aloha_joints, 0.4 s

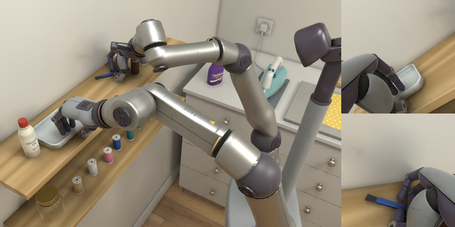R joints -37 28 67 -57 86 103, 569 -155 1232, 30 14 -94, 48 -88 2, 1, tips 18 35 112, 25 69 114, 5 35 95, -11 30 86. L joints -28 17 72 -26 42 9, 590 136 1263, 34 -13 -93, -88 31 -37, 19, tips 16 -35 137, 24 -70 138, 5 -70 138, -13 -70 134. Camera 279 752 1892, 8 -75 -66, -99 -14 3
[-0.489, 0.288, 1.261, -0.452, 0.740, 0.165, 0.18, 0.016, -0.035, 0.137, 0.024, -0.070, 0.138, 0.005, -0.070, 0.138, -0.013, -0.070, 0.134, -0.647, 0.483, 1.161, -0.987, 1.496, 1.802, 0.01, 0.018, 0.035, 0.112, 0.025, 0.069, 0.114, 0.005, 0.035, 0.095, -0.011, 0.030, 0.086]

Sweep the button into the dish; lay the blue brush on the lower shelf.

[-0.487, 0.288, 1.273, -0.455, 0.729, 0.169, 0.14, 0.016, -0.035, 0.137, 0.024, -0.064, 0.138, 0.005, -0.066, 0.138, -0.013, -0.066, 0.134, -0.646, 0.482, 1.173, -0.989, 1.491, 1.808, 0.00, 0.017, 0.036, 0.113, 0.024, 0.064, 0.114, 0.005, 0.036, 0.098, -0.011, 0.031, 0.088]
